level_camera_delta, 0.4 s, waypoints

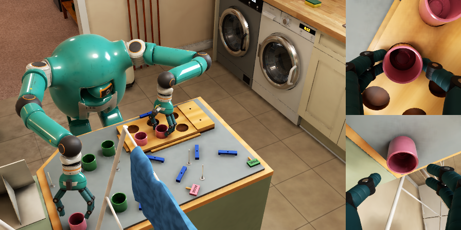R -349 1027 777, -2 91 -41, 100 0 -5, 70, tips 0 -44 146, 12 43 147, -12 43 147. L -70 1057 1233, -11 98 -18, -84 0 54, 49, tips 0 33 145, 12 -32 146, -12 -33 146. Base. Camera 1120, -1 62 78, 100 2 0

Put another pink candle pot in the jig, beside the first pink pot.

R498530502501500501484t500509500i500492500m500492500 L500486500500500500507t500504500i500496500m500496500 B500500500
